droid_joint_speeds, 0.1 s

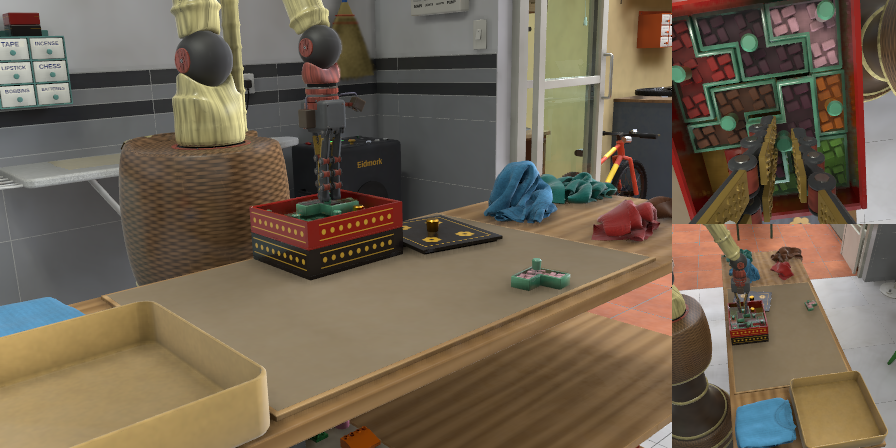R joints 13 -7 46 116 0 25 106, 381 -83 139, 0 0 -100, -88 48 0, 14. Torso joints 273. Base. Camera 1042 -1245 398, -47 85 -24, 88 47 -4

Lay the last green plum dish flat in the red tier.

[-0.01, 0.04, 0.01, -0.03, 0.00, -0.01, 0.01, 1.00, 0.000, 0.000, 0.000, 0.00]
